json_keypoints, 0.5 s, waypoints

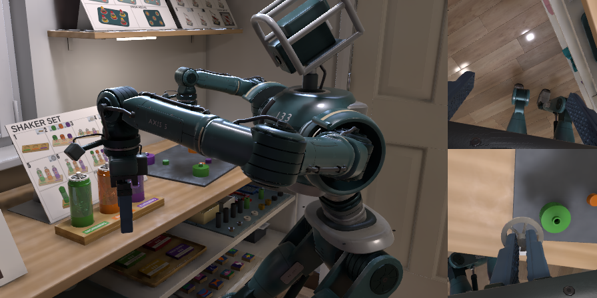R 256 -449 161, 0 -1 -100, -43 -90 1, 10. L 502 212 199, 0 0 -100, 0 -100 0, 110. Base. Camera 530 1021 558, -26 -93 -28, -96 26 1
{"right": {"points": [257.1, -448.2, 281.4, 263.0, -435.4, 161.2, 250.0, -462.7, 161.5]}, "left": {"points": [501.6, 211.8, 319.5, 501.7, 146.9, 199.4, 501.6, 276.9, 199.5]}, "base": [0.0, 0.0, 0.000]}

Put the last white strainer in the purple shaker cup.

{"right": {"points": [348.4, -368.4, 308.7, 351.9, -358.9, 188.7, 343.4, -377.1, 188.7]}, "left": {"points": [501.6, 212.0, 319.4, 501.7, 147.0, 199.4, 501.6, 277.0, 199.4]}, "base": [-0.1, 0.0, 0.000]}
